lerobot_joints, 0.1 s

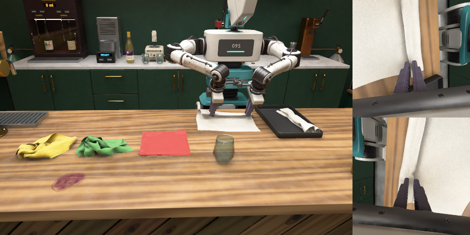R joints 92 27 -100 71 114 -102 -45, 443 -172 960, -47 0 -88, 88 -1 -47, 14. L joints 87 1 -95 52 112 -102 -38, 445 13 950, -47 0 -88, -88 0 47, 8. Torso joints 403. Base. Camera 1650 -411 1463, -91 4 -40, 4 100 1
{"right_j1.pos": 91.7, "right_j2.pos": 26.7, "right_j3.pos": -100.4, "right_j4.pos": 71.1, "right_j5.pos": 113.8, "right_j6.pos": -101.6, "right_j7.pos": -45.1, "right_grip.pos": 11, "left_j1.pos": 86.8, "left_j2.pos": 1.5, "left_j3.pos": -94.7, "left_j4.pos": 51.9, "left_j5.pos": 111.9, "left_j6.pos": -102.2, "left_j7.pos": -38.5, "left_grip.pos": 6, "t1.pos": 402.7, "forward.pos": 0.0, "left.pos": 0.0, "turn_left.pos": 0.0}

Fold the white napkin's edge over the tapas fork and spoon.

{"right_j1.pos": 91.8, "right_j2.pos": 26.7, "right_j3.pos": -100.3, "right_j4.pos": 71.1, "right_j5.pos": 113.9, "right_j6.pos": -101.8, "right_j7.pos": -45.1, "right_grip.pos": 18, "left_j1.pos": 86.9, "left_j2.pos": 1.6, "left_j3.pos": -94.5, "left_j4.pos": 52.2, "left_j5.pos": 112.0, "left_j6.pos": -102.3, "left_j7.pos": -38.2, "left_grip.pos": 15, "t1.pos": 402.7, "forward.pos": 0.0, "left.pos": 0.0, "turn_left.pos": 0.0}
